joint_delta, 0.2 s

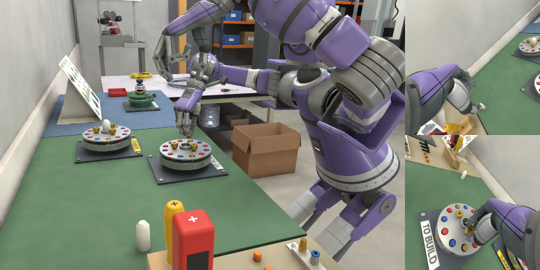R joints 125 57 -78 127 -100 69 -147, 463 -101 110, 0 0 -100, 76 65 0, 14, tips 15 31 124, 24 61 126, 7 59 125, -10 43 56. L joints 154 45 -78 85 91 -94 30, 555 203 343, 0 0 -100, -98 19 0, 44, tips 15 -17 124, 24 -76 126, 6 -76 125, -10 -40 66. Torso joints 331. Base. Camera 702 799 436, -28 -90 -34, -96 29 2

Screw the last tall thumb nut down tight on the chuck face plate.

R493506490503489490498486t502516495i499491497m500493497r500500500 L499501500502500501501501t500500500m500500500r500500500 T501 B500500500
